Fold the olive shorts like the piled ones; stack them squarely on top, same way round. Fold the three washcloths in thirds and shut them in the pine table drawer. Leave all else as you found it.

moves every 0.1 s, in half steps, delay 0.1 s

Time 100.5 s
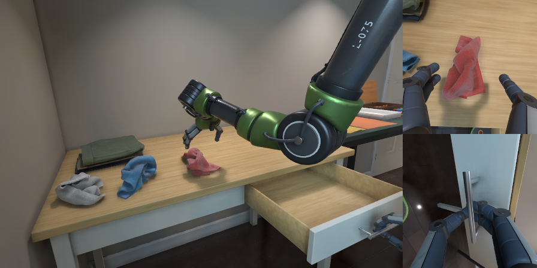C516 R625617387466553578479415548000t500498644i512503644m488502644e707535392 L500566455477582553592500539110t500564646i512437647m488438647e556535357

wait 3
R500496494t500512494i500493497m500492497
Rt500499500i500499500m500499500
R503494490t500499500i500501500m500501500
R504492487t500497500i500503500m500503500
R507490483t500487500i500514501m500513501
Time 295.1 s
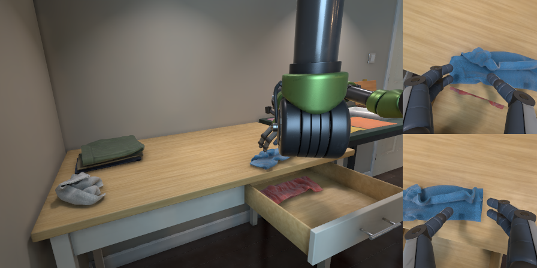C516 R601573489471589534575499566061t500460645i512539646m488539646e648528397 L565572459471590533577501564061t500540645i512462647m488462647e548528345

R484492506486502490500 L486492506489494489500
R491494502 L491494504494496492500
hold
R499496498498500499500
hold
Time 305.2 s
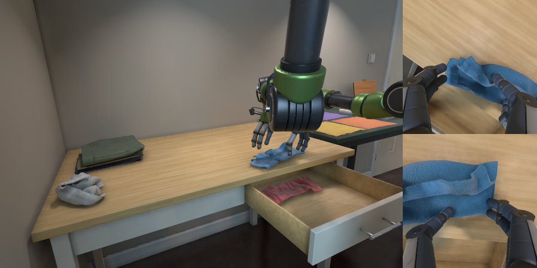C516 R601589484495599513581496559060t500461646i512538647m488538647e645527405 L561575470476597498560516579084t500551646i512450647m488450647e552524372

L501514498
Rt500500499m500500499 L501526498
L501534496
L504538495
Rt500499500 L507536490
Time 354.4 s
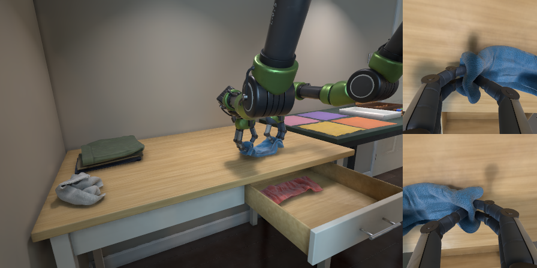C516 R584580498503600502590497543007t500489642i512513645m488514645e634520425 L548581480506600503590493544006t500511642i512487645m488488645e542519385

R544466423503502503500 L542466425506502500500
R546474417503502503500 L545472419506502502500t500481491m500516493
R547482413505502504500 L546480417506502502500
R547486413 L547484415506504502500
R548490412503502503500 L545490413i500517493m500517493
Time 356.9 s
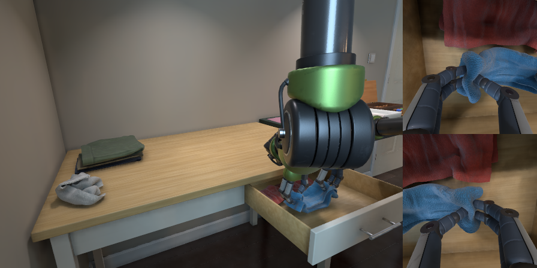C516 R614614441495599512592500539007t500489642i512513645m488513645e658525366 L577614425504599516592490538006t500511642i512488645m488488645e546527331

R501534498498500499500 L500532500
L501520498
hold
R501504498
hold
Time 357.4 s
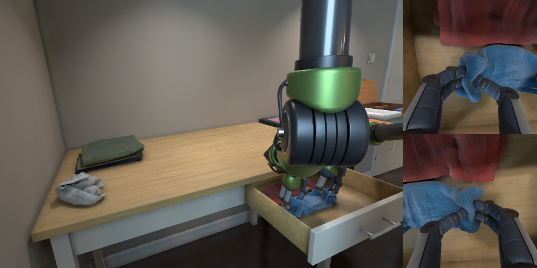C516 R614618441495599511592500539007t500489642i512513645m488513645e657525368 L577618425505599515592490538006t500511642i512488645m488488645e546527333

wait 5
R500500500
hold
hold
R500504500 L500502500
R501506498 L500506500i500517493
R501506498t500512495i500489496m500489496 Lt500487494i500512495m500511495
R501506498t500499501i500501500m500499500 L501506498t500500501i500501499m500500499
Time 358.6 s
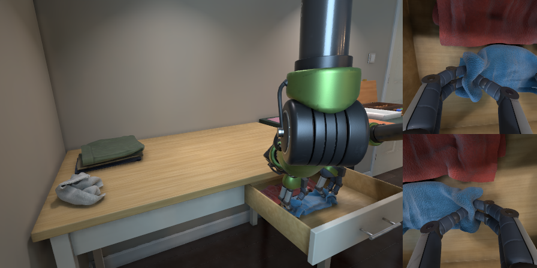C516 R614619441495599511592500539008t500489642i512513645m488514645e657525368 L577619425505599515592490538006t500511642i512487645m488488645e546527333

R501502498t500488504i500509502m500508502 L501502498t500512503i500491501m500490502
Rt500488503 L501500498t500511503i500492501m500491502
R500498500t500483503i500512501m500513501 L500498500t500517502i500487501m500486501
Rt500488502i500505501m500506501 L500496500t500511502i500494501m500494501
Rt500486501i500505500m500506500 Lt500513500i500494500m500494500
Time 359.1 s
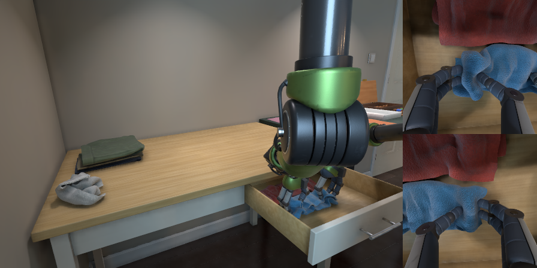C516 R614619441495599511592500539033t500474646i512525647m488525647e657525368 L577619425505599515592490538034t500526646i512476646m488475646e546527333

Rt500490500 Lt500509500
Rt500492500 Lt500507500i500498500
Lt500499500
Rt500502500i500497500m500497500 Lt500495499i500503499m500503499
Rt500510498i500493498m500493498 Lt500488497i500508498m500509498
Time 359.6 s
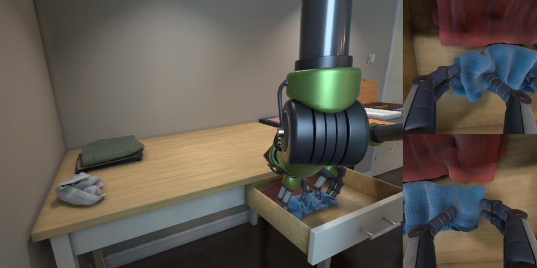C516 R614619441495599511592500539043t500466645i512526647m488527647e657525368 L577619425505599515592490538042t500532645i512473646m488473646e546527333

Rt500517496i500489497m500489497 Lt500483496i500513497m500513497
R501500498t500517496i500489497m500489497 Lt500486496m500511497
Rt500509498i500493499m500493499 Lt500493499i500506499m500507499
Rt500502500 Lt500499501i500503501m500503501
Rt500498502i500499501m500499501 Lt500502502i500500501m500500502
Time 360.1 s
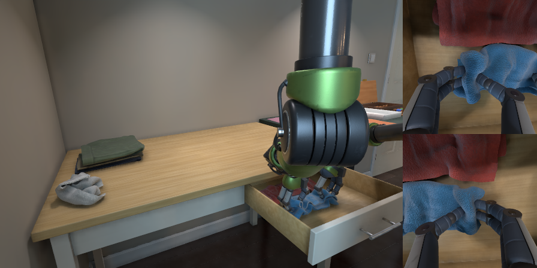C516 R614619441495599511592500539017t500481643i512516645m488516645e657525368 L577619425505599515592490538017t500519643i512484645m488485645e546527333

Rt500498502i500500501m500501501 Lt500502502i500500501
Rt500497502i500501501m500501501 Li500500501
Lt500502501
Rm500500501
hold
R502498501t500498501i500502501m500502501 L499498498t500502501i500498501m500498501
R506496502i500503501 L495496496t500501501m500496501
R508496502t500490501i500512501m500512500 L491496495t500509501i500488501m500487501
R510496503t500495501i500506500m500506500 L491496495t500504500i500494500m500493500
R510496503t500491500i500510500m500510500 L491496495t500507500i500490500m500490500
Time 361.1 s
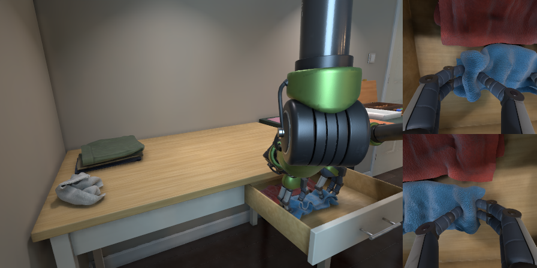C516 R615618441495599511592500539030t500475645i512523647m488522646e657525368 L577618424505599515592490538030t500525646i512478647m488478647e546527332

R510496503t500496500i500502500m500502500 L491496495t500501500i500498499m500498500
R510496503t500488500i500510500m500510500 L491496495t500508500i500491500m500491500
R510494503t500494500i500502500m500502500 L491494493t500501500i500498500m500498500
R510492503t500486500i500510500m500510500 L491492493t500509500i500490500m500490500
R510490503t500494500i500503500m500503500 L491490495t500501500i500498500m500498500
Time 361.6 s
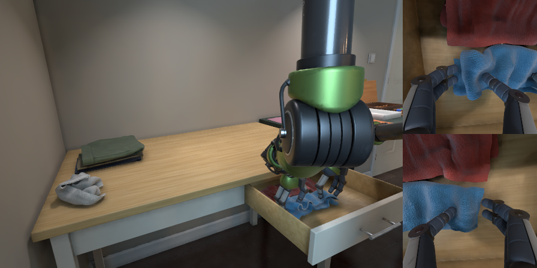C516 R616618442495599511592500539049t500464645i512531647m488531647e656525368 L575617424505599515592490538044t500531645i512470647m488470647e547527331

R508486502t500494500i500509500m500509500 L493486496t500509500i500490500m500491500
R506480502t500501500i500504500m500504500 L495480496t500501500i500498500m500498500
R504474501t500499500i500506500m500506500 L497474497t500507500i500493500m500493500
R502468501 L499468498
R500464500 L498464499
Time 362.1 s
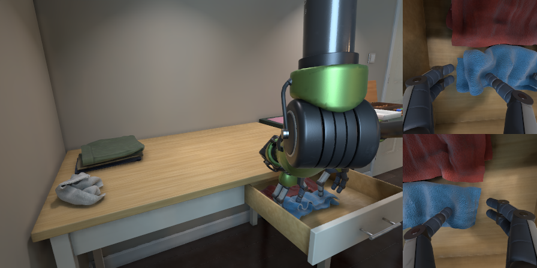C516 R618614443495599511592500539064t500458645i512539647m488539647e656525366 L574614423505599515592490538059t500539646i512462647m488462647e547526329

R501462498 L501462498
R501464498 L500464500
R501470498 L500470500
R500480500 L501480498
hold
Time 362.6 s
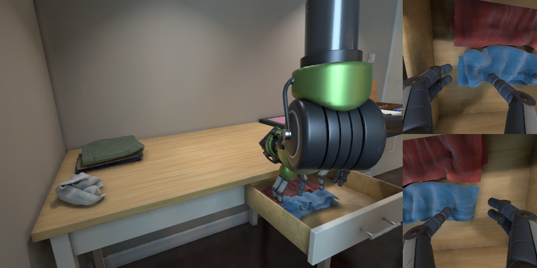C516 R618608443495599511592500539066t500458645i512541647m488541647e656524364 L574607423505599515592490538065t500542646i512460647m488460647e546526327

L501496498
hold
hold
R495500496499502502500t500505500i500495500m500495500 L504500501t500495500i500505500m500505500
R488500492499504504500 L508500502499500498500
R480504488495508509500t500505500i500495500m500495500 L512504503499500496500t500495500i500505500m500505500
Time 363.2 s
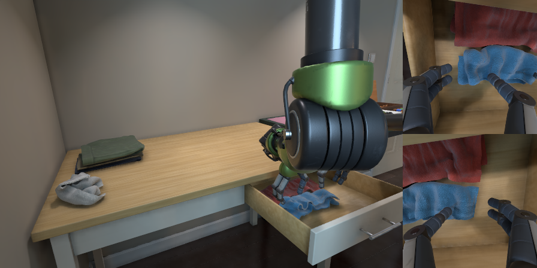C516 R617607443495599511592500539062t500460645i512539647m488539647e656524364 L574607423505599515592490538061t500540646i512461647m488461647e546526327

R475510487492512512500t500505500i500495500m500495500 L513510504498498493500t500499500i500501500m500501500
R475518487489516516500t500507499i500495499m500495499 L513520504498498493500t500493499i500505499m500505499
R479524488489518518500t500503500i500497500m500497500 L513528504498498493500t500497500i500503500m500503500
R484532489490514514500t500506499i500495499m500495499 L510534501t500493499i500506499m500505499
R492536492493510510500t500499500i500500501m500500501 L509538498499500496500t500501500i500501500m500501500
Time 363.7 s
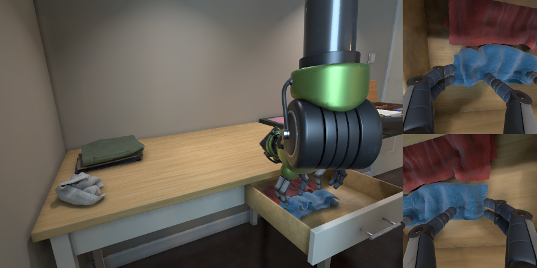C516 R613610440487599506595510531049t500467645i512533646m488533646e656525365 L576610424509599514591487539049t500533645i512467646m488467646e547527330

R495538495i500501500m500501500 L505540497
R499538498t500497501 L502540499m500499501
R499532498m500501500 L501534498i500499500
R500526500 L501528498
R501516498
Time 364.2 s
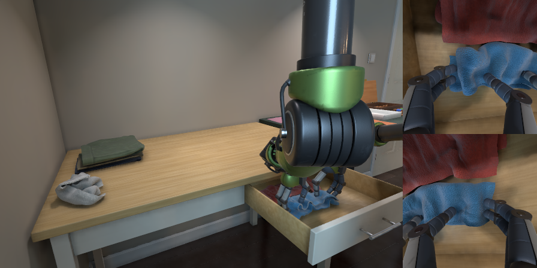C516 R612617440484599504595514527050t500466646i512533646m488533646e655525367 L577617424510599514591485539050t500534645i512468646m488467647e547527333

hold
hold
hold
R501502498 L500502500
R501504498i500500501 L500504500
R502504501500498500500
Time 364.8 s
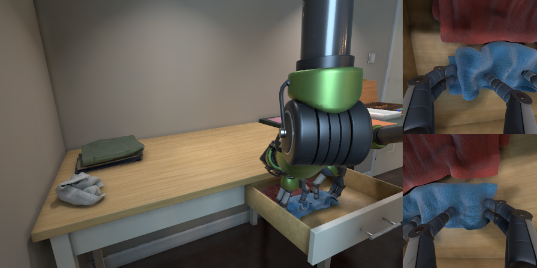C516 R612618439484599504595514527050t500465646i512533646m488533646e655525368 L577619424510599514591485539050t500534645i512467646m488467647e547527333

R506502502 L499502498
R510502503500496500500 L497502497
R515500506500494500500
R517500507500492500500i500501500 L495502496
R519500507500492500500 L495502496m500498499
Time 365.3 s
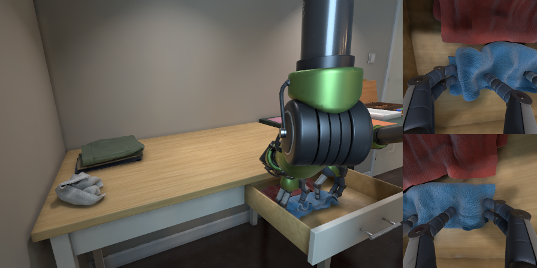C516 R614619440484599504594514530050t500465646i512532647m488533646e654526369 L577619424510599514591486539049t500534645i512468646m488469647e547527333

R519500507500492500500 L493500496
R519500507500492500500 Lm500496500
R519500507500492500500m500501501 L495500496
R519500507500492500500 L495500496m500497501
R519500505500492500500 L495500496
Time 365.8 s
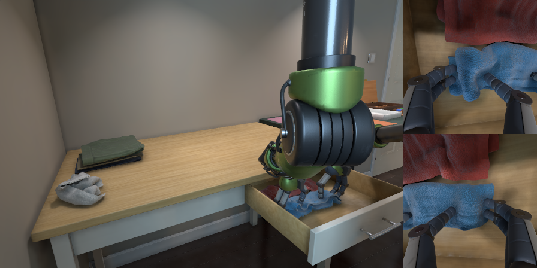C516 R617619442484599503593514535050t500465646i512533647m488532647e652526371 L576619423510599514591485539050t500534645i512468646m488467646e547527332

R519500505 L495500496
R517500505500494500500m500502500 L495500496m500498501
R513500504
R510500503500496500500
R504500501 Lm500498501
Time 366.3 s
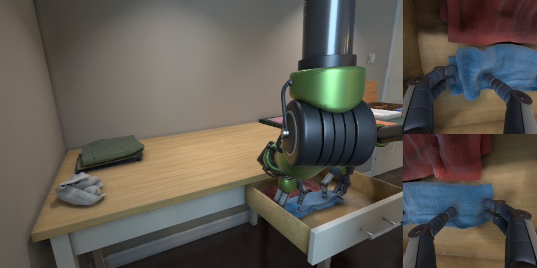C516 R620619443483599502591514538050t500465646i512533647m488533647e651526372 L575619423510599514591485539050t500534645i512468646m488467646e547527332

Rm500502500
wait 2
R499494498503500497500 L503494497m500497501
R497488495504500493500 L507488496501500498500
R496484493505500489500 L510480494501500496500
R494482492505500489500m500499500 L512476493
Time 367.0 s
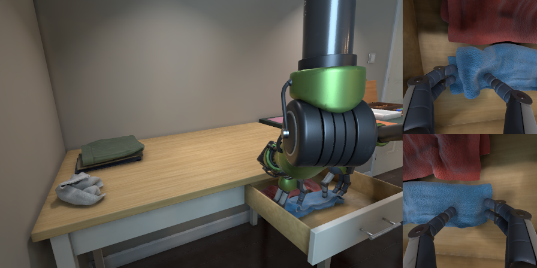C516 R620618443486599503591512539051t500465646i512533647m488534647e652526370 L575618422510599514591485539051t500534645i512468646m488465647e547527331

R494486492505500489500 L512474493503500497500m500501499
R492492492505500489500 L514476494503500497500m500502499
R492504492505500489500 L516480496
R492512492505500489500 L516484500
R491520489505500489500 L518488503
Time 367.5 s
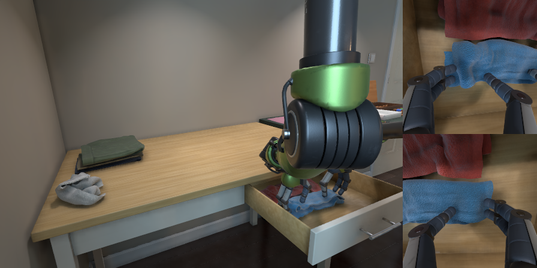C516 R619616441493600507592504539051t500465646i512533647m488533647e655525368 L578614421512598515591483539050t500534645i512468646m488466647e546526328

R493522490505500489500 L517488505
R494516492 L514492502
hold
L504498499
hold
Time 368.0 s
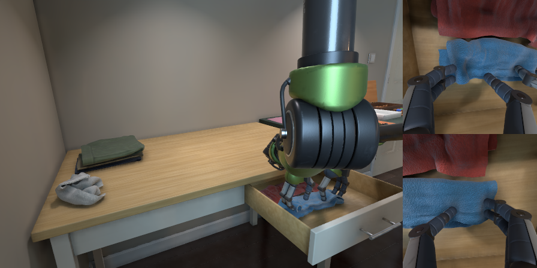C516 R618619440499600509592498539049t500467645i512533647m488533647e656525368 L581612422512598515591483539050t500534645i512468646m488467647e546526329

R501504496
Rt500498500
hold
Rt500497500
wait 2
Rt500497501
hold
Rt500497501 L502502501
L508508502
Rt500496501 L513518506
L515526506
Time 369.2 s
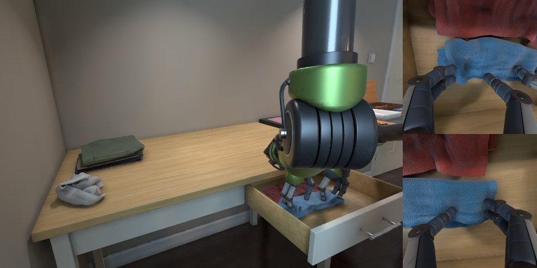C516 R618619440498600509592498539050t500466645i512533647m488533647e656525368 L581613422512598515591483539050t500534645i512468646m488467647e546527330

L513528506
L508524502
L502518501
L493510496
L488506490
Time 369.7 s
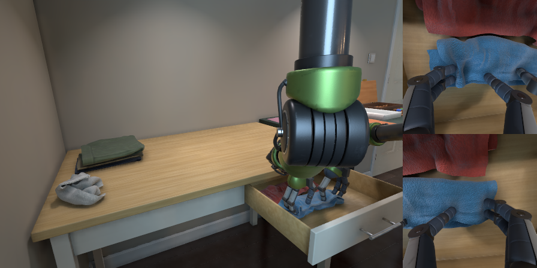C516 R618619440498600509592498539050t500466645i512533647m488533647e656525367 L583617423512598515591483539050t500534645i512468646m488467646e546527332

L482504489
L479502486i500499501
L477502487i500498501
L479500488
L480500490i500497501
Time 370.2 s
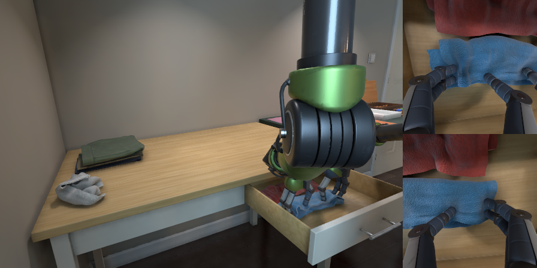C516 R618619440498600509592498539050t500466645i512533647m488533647e656525368 L579618421513598515591482539049t500534645i512469646m488468646e546527330

L482500491
Li500496501m500498501
hold
hold
Li500496500
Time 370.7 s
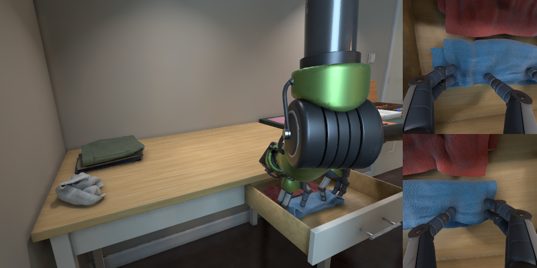C516 R618619440498600509592498539050t500466646i512533647m488533647e656525367 L577618420512598515591483539050t500534645i512467646m488467647e547526329

hold
Li500496500
R501504498501500498500 L501498498i500496500
L501492498
L503482497
L509470496i500497501
L514462496
L518460495i500501500m500501499
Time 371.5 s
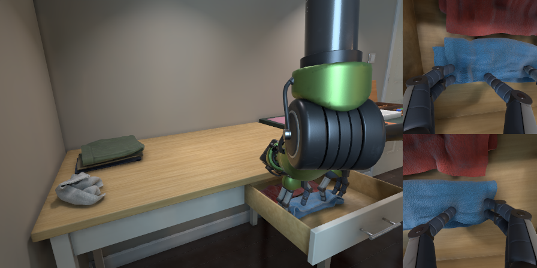C516 R618619440499600510592498539050t500466646i512533647m488533647e656525367 L578614420512598515591483539052t500534645i512464647m488466647e546526327

L518466495i500503499
L514476496
Li500502500
hold
hold
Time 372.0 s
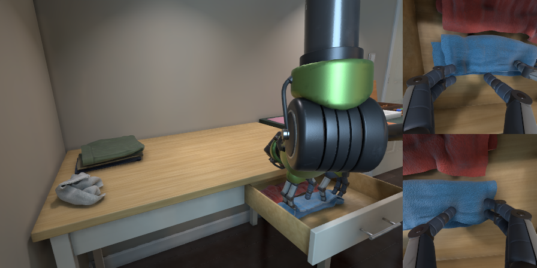C516 R618619440499600510592498539050t500466646i512533647m488533647e656525367 L580610419512598515591483539050t500534645i512467647m488467646e545526325

hold
L503506511
L506512522
L510520524
L510526517
L508532508
L505534504
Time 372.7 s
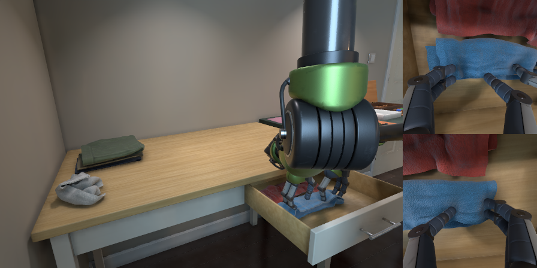C516 R618619440499600510592498539050t500466646i512533647m488533647e656525367 L582613422512598515591483539050t500534645i512467647m488467646e546527329

L502530501
L501524498
L494514498
L487508494
L482504491m500499501
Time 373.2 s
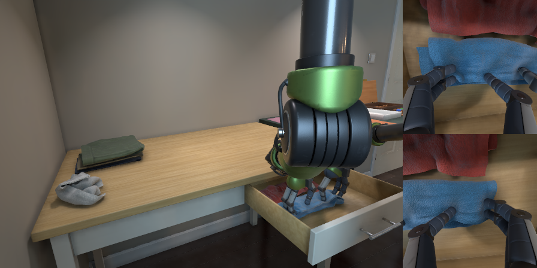C516 R618619440499600510592498539050t500466646i512533647m488533647e656525367 L582617422512598515591483539050t500534645i512467647m488468646e546527331

Rt500498501 L480502490
L482502491m500497501
L484500491m500496501
Rt500498500 L488496492i500498500m500495501
L493490496i500497500
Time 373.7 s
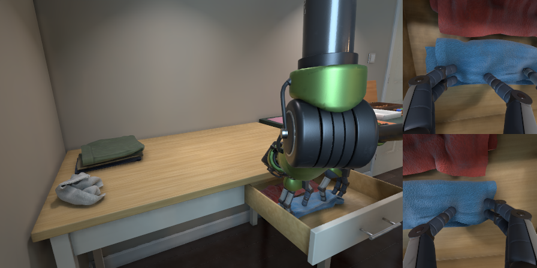C516 R618619440498600510592498539050t500466646i512533647m488533647e656525367 L579618421513598515590482539048t500534645i512469646m488470646e547527329

L497490497m500494501
hold
Li500499500
hold
Li500501500
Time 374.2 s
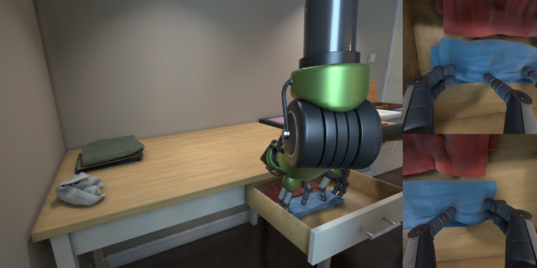C516 R618619440499600510592498539050t500466645i512533647m488533647e656525367 L578616421512598515591483539051t500534645i512467646m488465647e547526329

hold
Lm500500499
R501498496 L500492500
R502488494 L501484498
R502472492 L501468496m500501500
R502456492 L502452492
R502442492t500500501 L502442492
R504436493t500501500 L503436490m500501500
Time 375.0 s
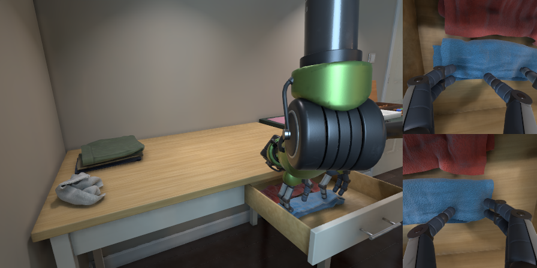C516 R618614439499600510592497539052t500464646i512533647m488533647e657524364 L578610420512598515591483539051t500534645i512467646m488466646e546526325

R505440491t500502500 L505440491
R504448493 L504448493
R502464494 L502464494
hold
hold
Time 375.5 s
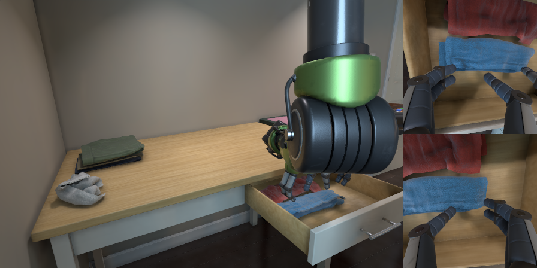C516 R619605438499600510592497539050t500466646i512533647m488533647e658523360 L579601419512598515591483539050t500534645i512467646m488467646e545525322

hold
hold
R500488500t500506500i500495500m500495500 L501486498502500501500t500497500i500503500m500503500
R501474498 L499472498504500501500t500495500i500504500m500504500
R501452498t500506500i500495500m500495500 L491450493507500504500t500497500i500503500m500503500
R500436500t500503499 L482432491509502507500t500494499i500505499m500505499
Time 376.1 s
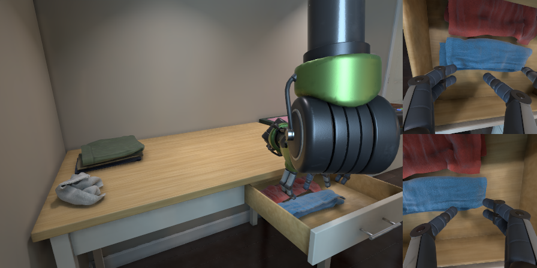C516 R619602438499600510592497539042t500470646i512530647m488530647e659523360 L578598419512598516591482538045t500531645i512470646m488469646e545524320

R499418504502498501500t500509497i500493498m500493498 L463414490511504513500t500500501i500500501m500501500
R498406508506494502500t500503499i500498499m500498499 L447404489511508522500t500501500i500499500
R496400513513486506500t500499500i500499500m500499500 L426404490509510527500
R495404519520478510500 L411410490505512533500t500501500
R494412523526474511500 L397422490503512532500
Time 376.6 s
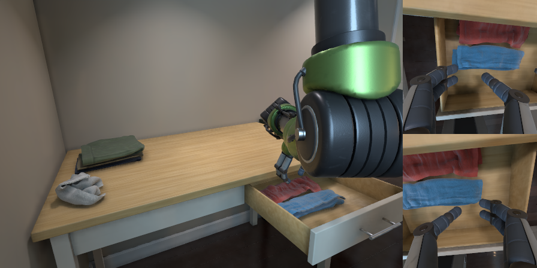C516 R618586439497599513590497543034t500475645i512526646m488526646e659522357 L569582417502597522594490534043t500531645i512470646m488471646e547522313

R492420527528472512500 L389432490502512532500
R490428528526474511500 L382444490500512531500
R489434532526474511500 L378454491498510529500
R488442534524476511500 L374462492496510528500
R488446536524476511500 L372468491497508526500
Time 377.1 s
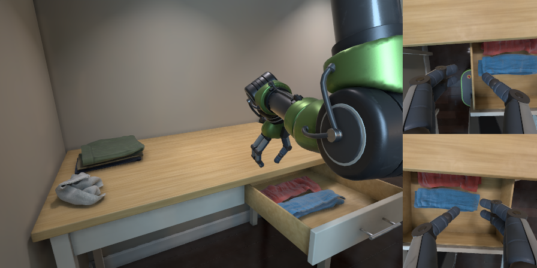C516 R616571445486595529582495557036t500473645i512526647m488526646e657521356 L547570415485596524596509526044t500531645i512470646m488471646e556522314

R487452538522476510500 L370474491495508526500
R485456537522478510500 L370478491495508524500
R487460540522478510500 L369484492494508523500
R485462539522480510500 L367488492494508523500
R485466539521480508500 L367492492492508523500
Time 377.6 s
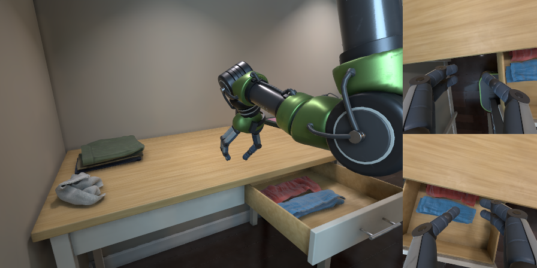C516 R613562453474588540573491568036t500473645i512526647m488526646e655523359 L522565414471593523595525520044t500531645i512470646m488471646e561525324

R484468541521480508500 L367494492492508521500
R484470541521480508500 L367498492490508520500
R484472541520480510500 L368500490491508518500
R482476543520480510500 L368502490491508518500
R482478543520480510500 L368504490491508518500
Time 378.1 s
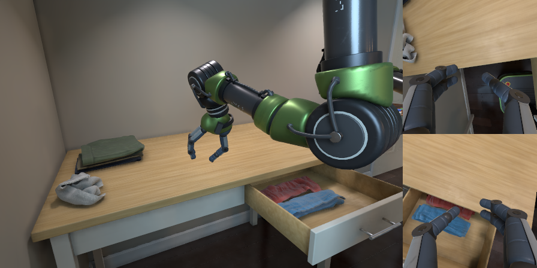C516 R610556461463580547564485576036t500473645i512526647m488526646e653525365 L496564412460590520592538513044t500531645i512470646m488471646e557527337

R481480545520480510500 L368508488489508518500
R481480545521480508500 L368510488489508518500
R481484545521480508500 L369512486489508518500
R481484545521480508500 L369514486489508518500
R481486547520480510500 L371516487487508517500
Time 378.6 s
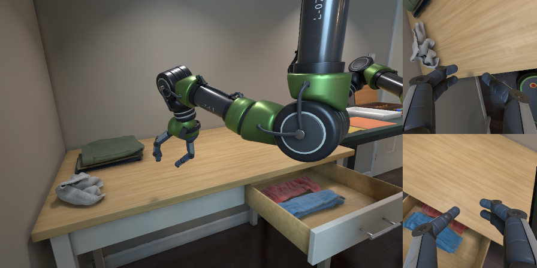C516 R606552470452571551554478581036t500473645i512526647m488526646e652527373 L470566410452586517587548505044t500531645i512470646m488471646e546528348

R481488547520480510500 L371518487487508517500
R478490548520480510500 L371520485485510517500
R478492548520480510500 L373520485485510517500
R479494546519482507500 L386520485486510515500
R482496541517484507500 L400520487488508513500
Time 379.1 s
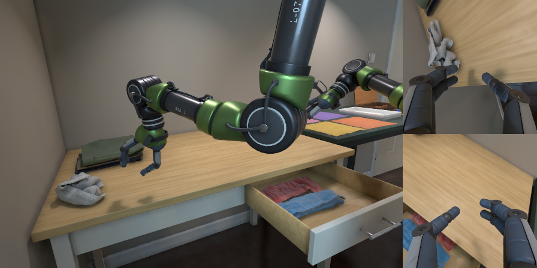C516 R601550480441561553544470584036t500473645i512526647m488526646e651528382 L445570408444582512582557495044t500531645i512470646m488471646e532526356

R485498531513488506500 L422516489489506509500
R489498524509490505500 L443512490492504508500
L464506494
R498498506504498501500
hold
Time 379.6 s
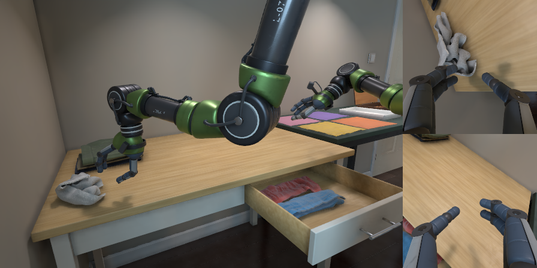C516 R598549485435555552539465585036t500473645i512526647m488526646e650528387 L431573406440579510578561488044t500531645i512470646m488471646e525524360

R502500499
hold
hold
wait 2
R502498499 L504498499
hold
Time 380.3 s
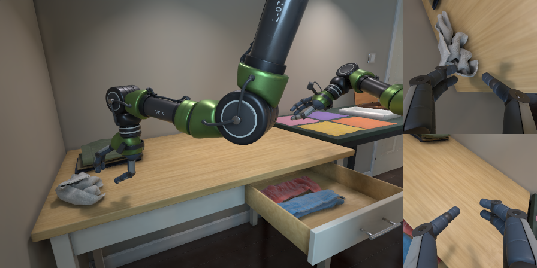C516 R598550486435555553539464585036t500473645i512526647m488526646e650528386 L430573406439579509578562488044t500531645i512470646m488471646e525524360

hold
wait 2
L500502500500496500500t500495500i500505500m500505500
L499504502500488500500
L497510503501478498500t500495500
L496514505501470498500t500496500i500504500m500503500
